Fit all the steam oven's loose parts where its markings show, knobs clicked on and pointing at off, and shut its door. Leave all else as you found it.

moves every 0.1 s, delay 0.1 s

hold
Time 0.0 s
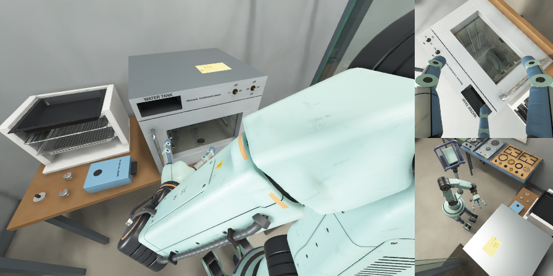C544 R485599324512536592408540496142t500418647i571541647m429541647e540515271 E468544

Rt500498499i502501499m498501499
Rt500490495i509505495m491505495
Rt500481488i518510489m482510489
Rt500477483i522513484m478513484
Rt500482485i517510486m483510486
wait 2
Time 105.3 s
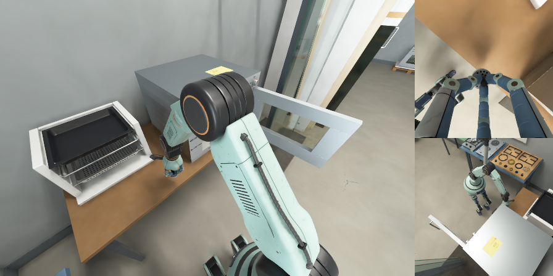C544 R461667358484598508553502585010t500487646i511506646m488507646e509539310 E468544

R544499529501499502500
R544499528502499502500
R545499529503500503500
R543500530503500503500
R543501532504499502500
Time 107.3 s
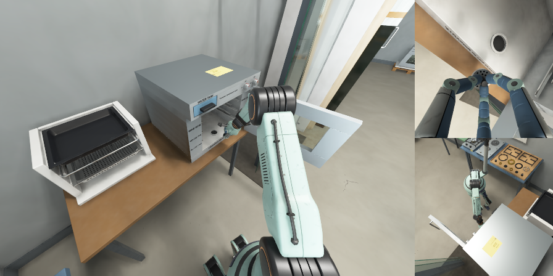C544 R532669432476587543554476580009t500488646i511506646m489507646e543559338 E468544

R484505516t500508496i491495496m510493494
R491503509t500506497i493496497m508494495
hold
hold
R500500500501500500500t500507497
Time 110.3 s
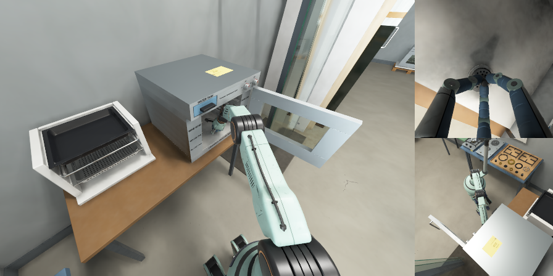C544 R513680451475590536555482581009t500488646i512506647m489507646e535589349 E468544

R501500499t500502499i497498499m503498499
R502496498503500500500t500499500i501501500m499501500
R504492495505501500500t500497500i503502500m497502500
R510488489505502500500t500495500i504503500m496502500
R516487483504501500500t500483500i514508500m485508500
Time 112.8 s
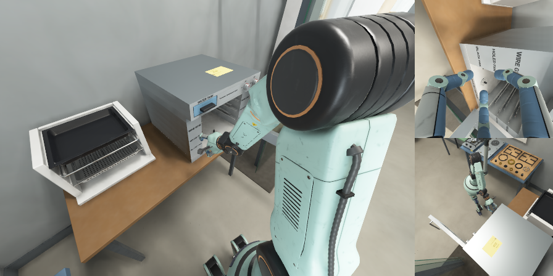C544 R500635376459567562510436576044t500470646i526515647m474515646e534520291 E468544

hold
hold
hold
R492496496499496500500t500493501i506503500m494504501
R481491491498492500500t500481501i516509500m484510501
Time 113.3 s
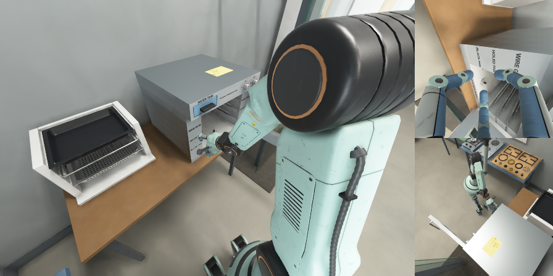C544 R499635375458567561509436576044t500470646i526515647m474515646e534520290 E468544

R470487487498491499500t500474500i523513500m477514500
R461484485497490497500
R455485486498492493500
R452486486500495490500
R451487484500498490500
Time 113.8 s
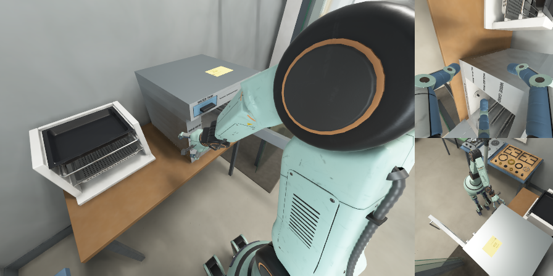C544 R479628368455573552492439579097t500443646i549528647m452528646e533518283 E468544

R453488482501499491500m499500500
R455489479502499492500
R456491476503499493500
R457492475504499494500
R457493474505499495500
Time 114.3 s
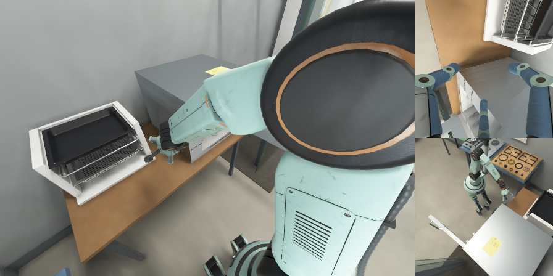C544 R452621355468577555479437575098t500443646i550529647m450529646e527518280 E468544

R456494475507497496500
R454497476509496498500
R454500479511494501500
R454503482512492503500
R456508486512491504500
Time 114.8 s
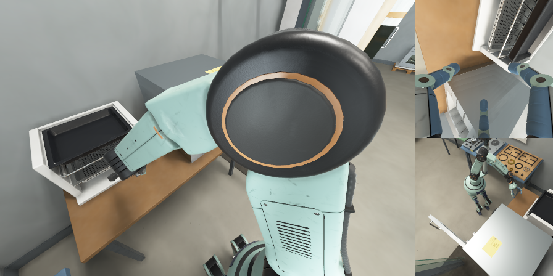C544 R427620343464567566472425560098t500443646i550529647m450529646e513523281 E468544

R458512488512489505500
R462515489512488506500
R467516489511488506500
R473514490510489507500
R478511490509490507500
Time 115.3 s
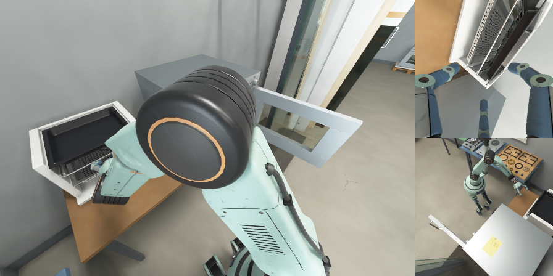C544 R407626337446549569470413539098t500443646i550529647m450529646e500530282 E468544

R485508492507492506500
R490505495505494504500
R495503498503497502500
hold
R500500500
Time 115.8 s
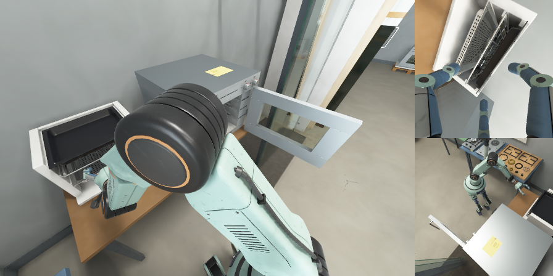C544 R401628334436537567474407527098t500443646i550529647m450529646e493535283 E468544

R500500500
E502498
E517487
E540470
E557457
E554459
hold
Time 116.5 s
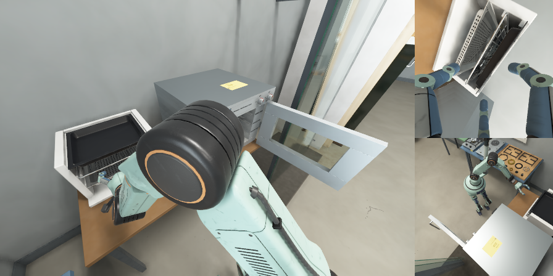C537 R419631348448537577479407531098t500443646i550529647m450529646e501537283 E478537

hold
hold
hold
hold
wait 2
R496500508t500505500i496498500m505497500
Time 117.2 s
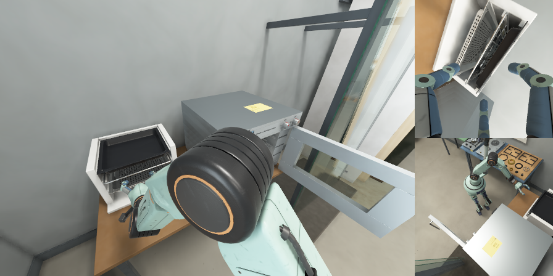C533 R429632355455537581481407532098t500443646i550529647m450529646e506539283 E483533

R491501517
R484501528i496498500
R479500536t500502500i496498500m505497500
R478501541i496498500m505497500
R478501541t500503500i496498500
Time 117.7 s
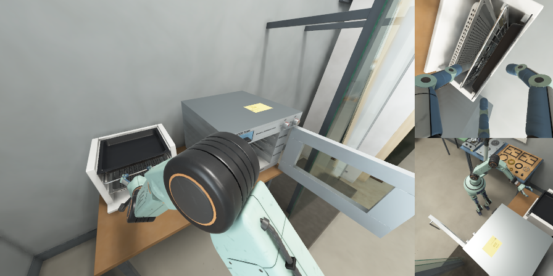C533 R422632369455538581481407533087t500448646i545526647m456525646e501546290 E483533

R478501541t500505500i496497500m504498500
R478501539t500505500i496497500m504498500
R480502536t500505500i496497500m504498500
R482504531t500505500i496498500m504498500
R486506525t500505500i495498500m504498500
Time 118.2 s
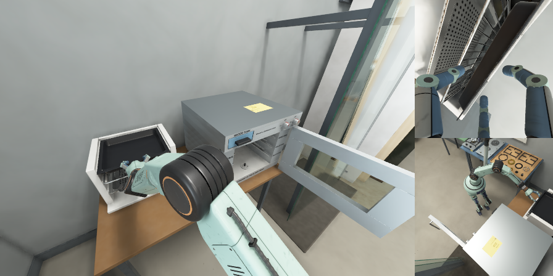C533 R411633388455538581481407533076t500453646i540523647m462522646e496557297 E483533

R489507520t500505500i495498500m504498500
R491505515t500505500i495497500m504497500
R494503510t500505500i495497500m504497500
R496502508t500505500i495497500m504498500
R496503507t500505500i495497500m504498500
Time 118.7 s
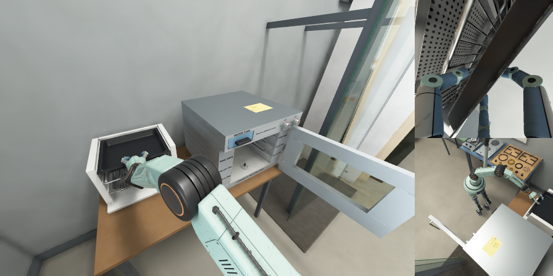C533 R405636398455538581481407533062t500461646i534520647m467519646e492567302 E483533

R496503508t500505500i495497500m504498500
R496503508t500505500i495497500m504498500
R496504507t500504500i495497500m504498500
R495503507t500504500i495497500m504498500
R496503507t500504500i495497500m504498500
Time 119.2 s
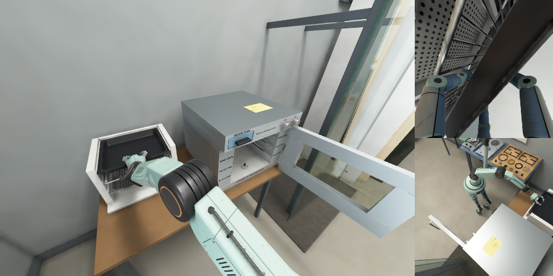C533 R402638403455538581481407533046t500469646i526515647m473516646e490573304 E483533

R497503507t500504500i495497500m504498500
R497502506t500504500i495497500m504498500
R496502505t500504500i495497500m504497500
R497502504t500504500i495497499m504497500
R498502504t500504500i495497499m504497500
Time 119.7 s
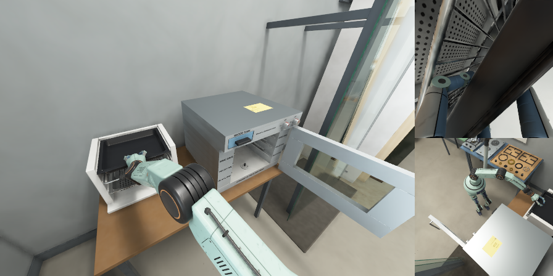C533 R400640406455538581481407533032t500475646i519511647m478513646e489577306 E483533

R499502503t500504500i495497500m504498500
R499502502t500504500m504498500
R499501501t500504500i496498500m504498500
R499501501t500504500i496497500m504498500
R499502501t500504500i495497500m504498500
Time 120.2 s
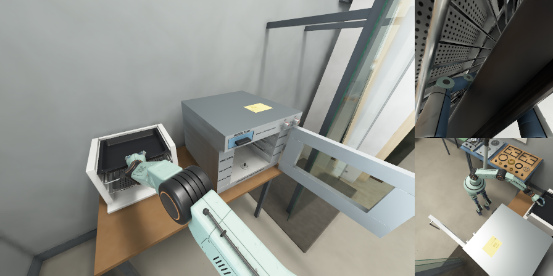C533 R400641407455538581481407533021t500480646i513508647m483510647e489579306 E483533

R499502501t500504500m504498500
Rt500504500i495497500m504497500
R500501501t500504500i495497500m504497500
Rt500500501i495497499m504497500
R500501500t500499500m505498500
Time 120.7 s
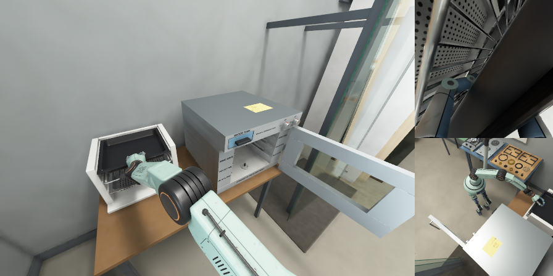C533 R400641408455538581481407533009t500485647i508506648m489506647e488580307 E483533

Rm505497500
Rm505497499
Rt500508497i491493494m509494495
Rt500523487i473482477m526484478
R500500500502500501500t500535475i461476456m538477457
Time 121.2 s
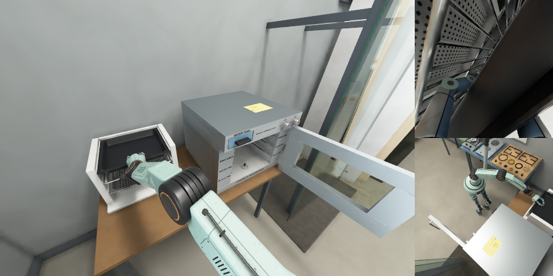C533 R400641408455537581482407533003t500486646i505505647m494505647e488580307 E483533

R500498500503500502500t500537470i459474447m540476449
R500496500504500502500i460475448m540477451
R501493500505500503500i460476449m539477452
R501491500505500503500i460476450
R501491500504500502500m539478453
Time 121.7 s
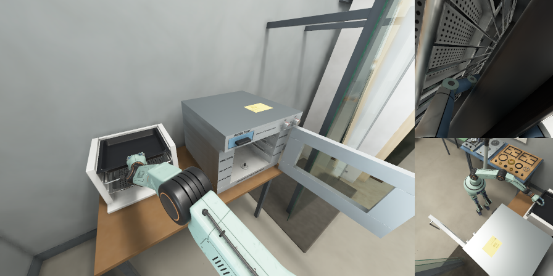C533 R400639408453529583486404525000t500485646i504501645m495501645e489580306 E483533

R500493499503500502500i460479452m539480455
hold
hold
R500495500
R501496499
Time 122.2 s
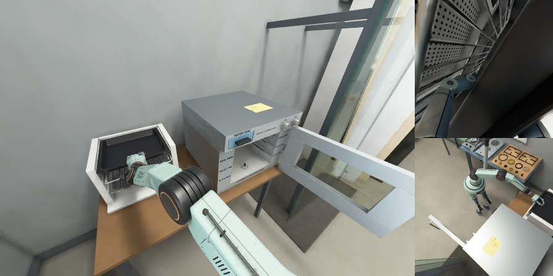C533 R400639407453528583486404525000t500484647i504500645m495500644e489579306 E483533

R505496491i461480453m539482456
R511497480t500540469
R516497469
R521496462
R524496456
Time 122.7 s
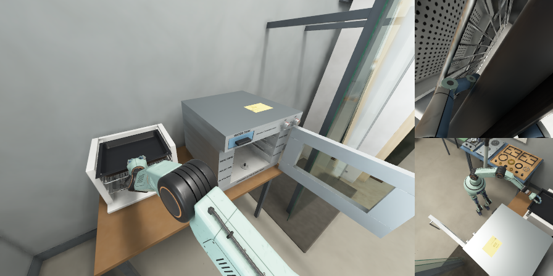C534 R405638397453528583486404524000t500484647i504500645m495500644e491571303 E483533

R526497453
R527498450
R527498451
R527499451
R527499452
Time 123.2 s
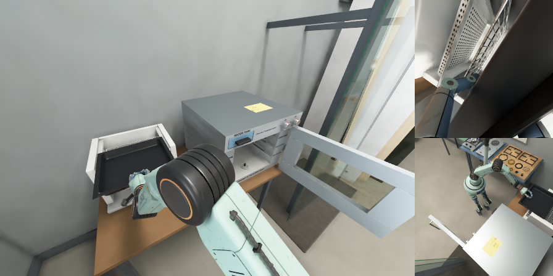C533 R421638369452528583486404524000t500484647i504500645m495500644e498550291 E483533

R527498451
R527498451t500540468
R527499451
R528497454
R529485465503499502500i461481454
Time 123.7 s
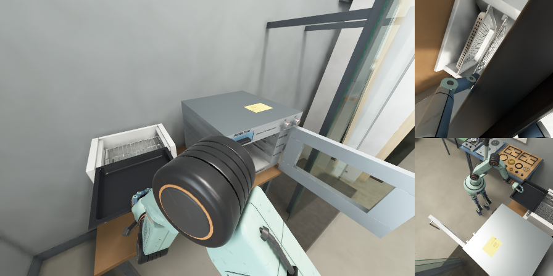C533 R436637343452528583486404524000t500484647i504500645m495500644e502540281 E483533

R530471477503498502500m539482457
R527459494503497501500
R525452507503496501500
R523448516503496502500
R522449518502496501500
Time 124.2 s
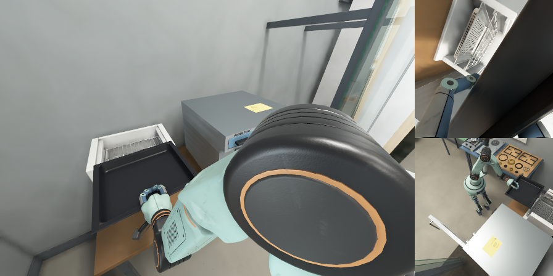C533 R450616340447527580485404523000t500484647i504500645m495500644e526525272 E483533

R521449519502497501500
R520450520504497502500
R521451523505497503500
R522453525504498502500
R524456526503498502500
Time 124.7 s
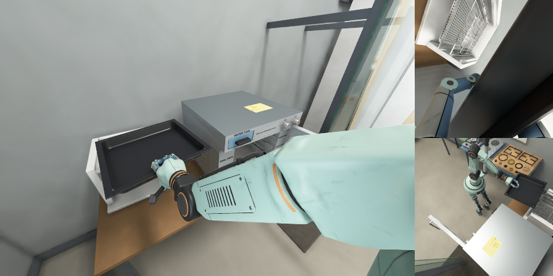C533 R461590353442526577484404521000t500484647i504500645m495500644e548518259 E483533

R527458529
R530465530503499502500t500540467
R534469533
R538475534
R540480533
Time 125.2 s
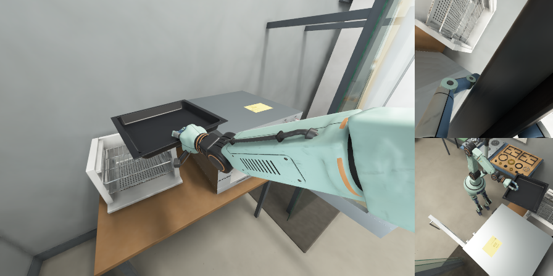C533 R478573371440525576484403520000t500484647i504500645m495500644e550518253 E483533

R543484531
R546488529502501501500
R548491526i461481455m538482458
R549493524
R551495521
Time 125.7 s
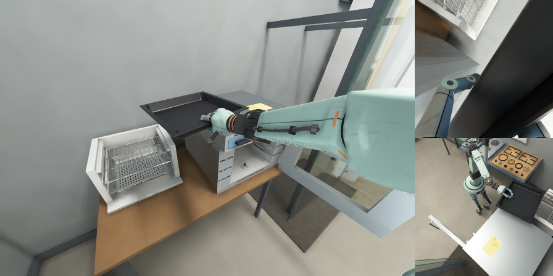C533 R504568386440526576483403520000t500484647i504500645m495500644e547518258 E483533

R552496516
R554498511
R554499507
R554500502503502502500t500541467
R553501496
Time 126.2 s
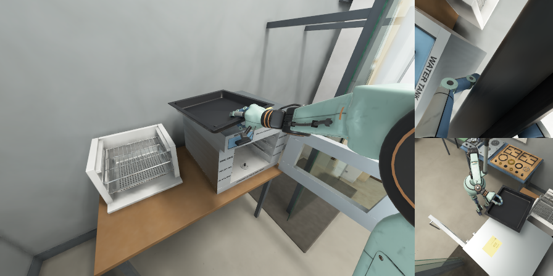C533 R531568392440526576484403520000t500484647i504500645m495500644e548520265 E483533

R552500490
R552500485502502502500t500539469i460479451m539481454
R550499480502503502500
R548499474
R545499470503503501500i461480452
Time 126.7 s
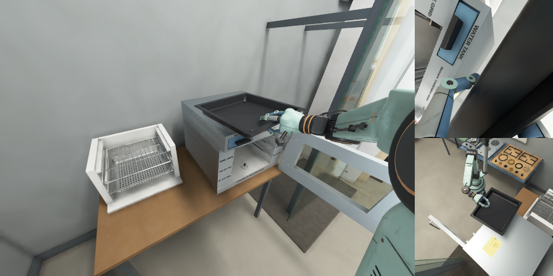C533 R562569383443526578485403521001t500484647i503499645m495499644e552520267 E483533

R543499467503503501500t500540469m539482455
R541499465503503502500
R540502463502504502500
R538504463502504502500
R537506462503503502500
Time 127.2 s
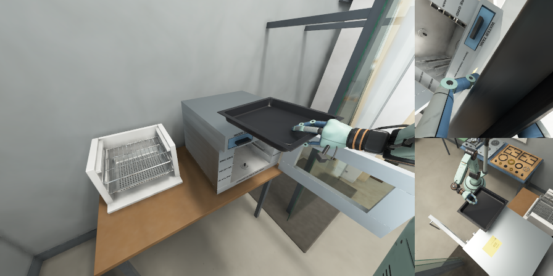C533 R586571363448526581486403522001t500483647i504499645m495499644e554519265 E483533

R536510463503503501500
R536517463502504501500
R534525467
R531532472503503502500
R526540479
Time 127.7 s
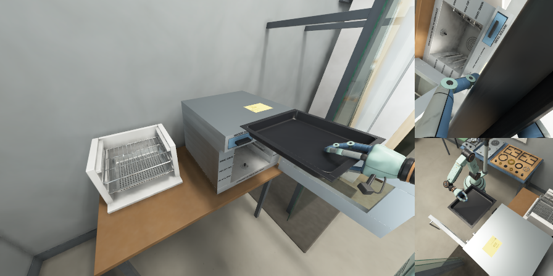C533 R604580346452526584487403523001t500483647i504499645m495499644e561520266 E483533

R521545486502502501500
R517551493
R513553498i460481452
R509553503
R507553506
